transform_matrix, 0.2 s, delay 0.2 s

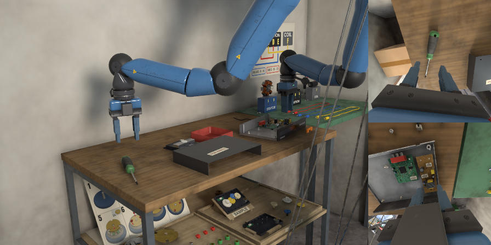R 464 -298 86, 0 0 -100, 17 -99 0, 38. L 495 502 122, 0 0 -100, -34 -94 0, 48. Base. Camera -465 1035 427, 76 -61 -24, -63 -77 -4
right matrix: 0.986 0.166 0.001 0.464 0.166 -0.986 0.003 -0.298 0.001 -0.002 -1.000 0.086; gripper: 0.038
left matrix: 0.940 -0.342 0.005 0.495 -0.342 -0.940 0.001 0.502 0.004 -0.003 -1.000 0.122; gripper: 0.048
base: 0.000 0.000 0.000

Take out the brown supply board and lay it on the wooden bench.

right matrix: 0.986 0.165 -0.002 0.460 0.165 -0.986 -0.001 -0.302 -0.002 0.001 -1.000 0.068
left matrix: 0.940 -0.342 0.004 0.495 -0.342 -0.940 0.000 0.502 0.004 -0.002 -1.000 0.122
